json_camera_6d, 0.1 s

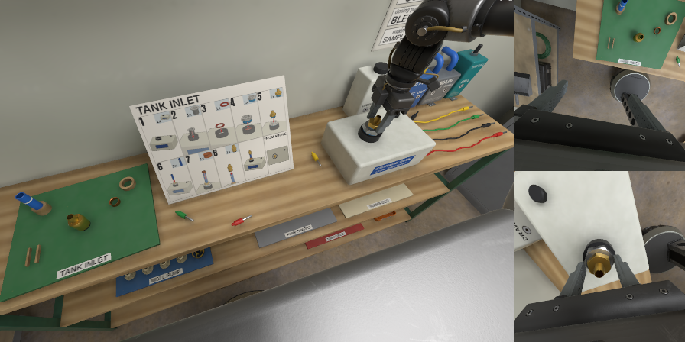R 355 -147 683, -1 57 82, 15 81 -57, 51. L -601 101 249, 0 57 82, 95 -24 17, 110. Base. Camera 642, 0 -57 -82
{"right": {"position": [0.355, -0.147, 0.683], "rotation": [0.988, -0.121, 0.092, 0.152, 0.809, -0.567], "gripper": 0.051}, "left": {"position": [-0.601, 0.101, 0.249], "rotation": [-0.297, -0.782, 0.548, 0.955, -0.243, 0.170], "gripper": 0.110}, "base": [0.000, 0.000, 0.000]}

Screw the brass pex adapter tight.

{"right": {"position": [0.355, -0.147, 0.682], "rotation": [0.988, -0.121, 0.092, 0.152, 0.809, -0.567], "gripper": 0.028}, "left": {"position": [-0.601, 0.101, 0.249], "rotation": [-0.297, -0.782, 0.548, 0.955, -0.243, 0.170], "gripper": 0.110}, "base": [0.000, 0.000, 0.000]}
